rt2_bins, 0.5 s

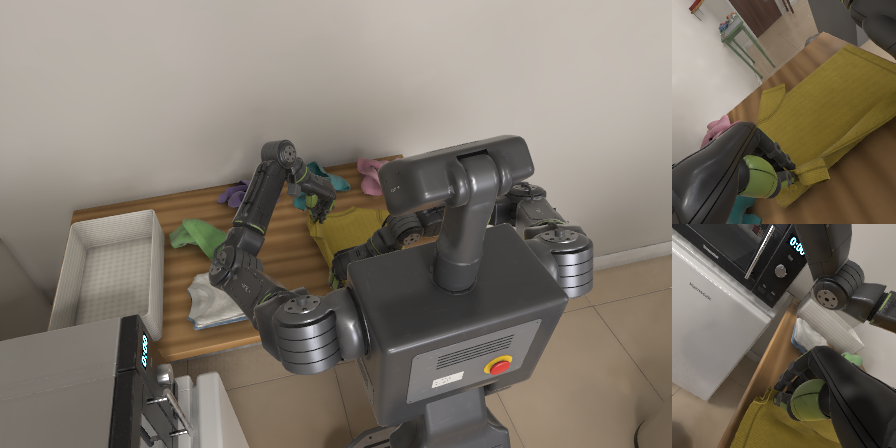R 300 89 946, 2 20 -98, 7 98 20, 0, tips 15 43 124, 21 56 125, 3 50 126, -13 47 121, -27 49 109. L 529 84 981, 0 13 -99, 6 99 13, 0, tips 14 -40 125, 21 -52 126, 4 -50 125, -12 -47 122, -27 -49 109. Base. Camera -364 276 1863, 68 -18 -71, -29 -96 -3

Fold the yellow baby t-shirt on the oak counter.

0 126 119 126 148 126 128 255 128 128 128 128 128 128 128 128 128 128 128 128 128 128 128 127 101 122 150 126 128 255 128 128 128 128 128 128 128 128 128 128 128 128 128 128 128 128 128 128
